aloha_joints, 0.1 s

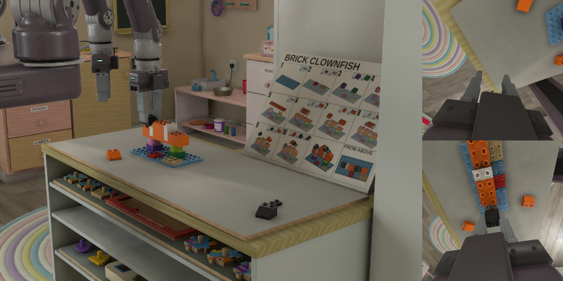R joints -33 46 30 70 0 34 121, 444 63 107, 0 0 -100, -100 -3 0, 30. L joints 15 35 27 96 0 22 -52, 431 285 133, 0 0 -100, -61 -79 0, 46. Torso joints 798. Base. Camera -455 -1345 472, 60 76 -25, 79 -62 -1
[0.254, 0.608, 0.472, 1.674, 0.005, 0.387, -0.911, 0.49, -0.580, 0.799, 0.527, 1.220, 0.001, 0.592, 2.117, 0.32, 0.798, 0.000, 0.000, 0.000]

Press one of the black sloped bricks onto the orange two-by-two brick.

[0.254, 0.608, 0.472, 1.674, 0.005, 0.387, -0.911, 0.49, -0.580, 0.804, 0.530, 1.219, 0.000, 0.586, 2.117, 0.00, 0.798, 0.000, 0.000, 0.000]
